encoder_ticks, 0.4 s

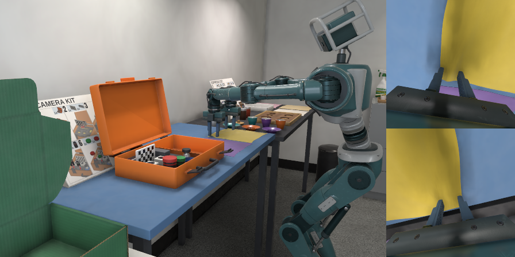R joints 84 18 -92 56 -93 83 -48, 593 -134 13, 0 -1 -100, 100 -4 0, 34. L joints 84 6 -93 44 89 -83 -54, 603 71 14, 0 0 -100, -100 4 0, 33. Torso joints 336. Base. Camera -104 1651 417, 45 -87 -21, -88 -47 1
3000,2248,999,2688,986,2998,1496,34,3004,2114,986,2549,3058,1101,1437,33,336,0,0,2048

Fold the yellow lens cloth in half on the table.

3000,2246,999,2687,986,2998,1497,27,3005,2120,986,2561,3055,1105,1442,26,335,0,0,2048
